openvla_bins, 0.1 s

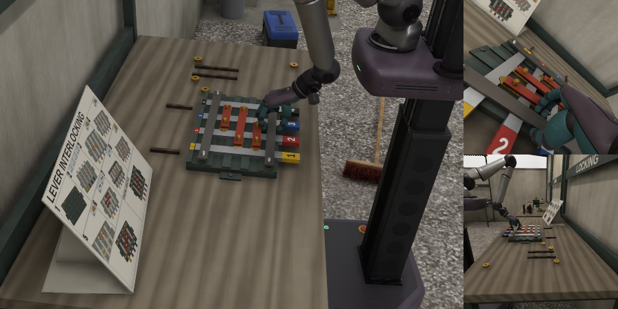R 118 -84 1627, -15 77 62, -98 -18 -1, 28, tips 15 23 124, 24 68 125, 5 65 124, -10 43 56, -22 42 51. Base. Camera 951, 5 -80 -60

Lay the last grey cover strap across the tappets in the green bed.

129 124 125 126 130 126 84 128 128 128 128 129 128 129 129 128 128 128 128 128 128 128 128 128 128
